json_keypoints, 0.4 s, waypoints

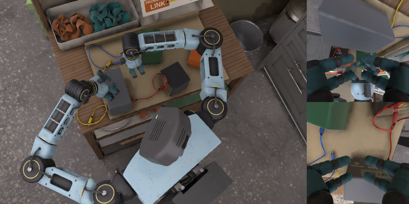R 456 -181 1019, -1 -5 -100, -97 24 0, 22, tips 19 -19 109, 19 19 109, -19 19 109, -19 -19 109. L 437 -47 1061, 2 -65 -76, 100 2 1, 12, tips 19 14 109, 19 -14 109, -19 -14 109, -19 14 109. Base. Camera -2 204 2285, 21 -26 -94, -65 -76 7
{"right": {"points": [457.9, -175.0, 1138.3, 476.9, -186.1, 1018.5, 435.7, -176.1, 1018.5], "thumb": [18.6, -19.5, 109.2], "index": [18.6, 19.1, 109.3], "middle": [-18.6, 18.7, 108.9], "ring": [-18.6, -19.0, 108.9]}, "left": {"points": [435.1, 30.4, 1153.0, 453.4, -46.7, 1061.4, 421.4, -47.5, 1061.2], "thumb": [18.5, 14.1, 109.0], "index": [18.6, -14.2, 109.2], "middle": [-18.6, -14.1, 109.0], "ring": [-18.6, 14.1, 109.0]}, "base": [0.0, 0.0, 0.000]}

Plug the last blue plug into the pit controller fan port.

{"right": {"points": [486.1, -174.1, 1148.2, 502.5, -158.5, 1028.4, 466.1, -180.8, 1028.1], "thumb": [18.6, -19.8, 109.2], "index": [18.6, 20.0, 109.2], "middle": [-18.6, 19.2, 109.1], "ring": [-18.6, -19.6, 109.1]}, "left": {"points": [434.5, 31.0, 1153.2, 451.9, -46.3, 1061.6, 419.5, -46.7, 1061.5], "thumb": [18.5, 14.1, 108.9], "index": [18.6, -14.5, 108.9], "middle": [-18.6, -14.3, 108.9], "ring": [-18.6, 14.3, 109.1]}, "base": [0.0, 0.1, 0.000]}
